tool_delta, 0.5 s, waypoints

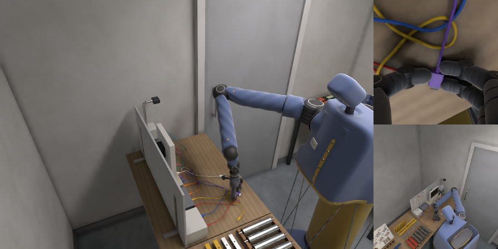R 287 1387 1218, 13 99 -1, 36 -4 93, 11, tips 0 -18 157, 15 14 158, -15 18 160. Base. Camera 1389, -2 56 83, 100 3 0

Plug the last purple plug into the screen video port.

R499502462501499507489t500515492i500488495m500486493 B500500500
